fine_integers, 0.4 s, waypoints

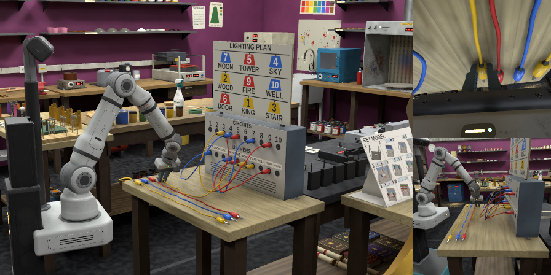R 482 210 865, -7 49 -87, -99 -14 0, 16. Base. Camera -300 -2013 1587, 40 89 -22, 91 -41 0
48177,20981,86543,-20780,17992,5585,1635,0,0,0

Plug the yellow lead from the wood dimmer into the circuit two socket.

48382,21913,97091,-16186,21552,4345,30,18,0,0
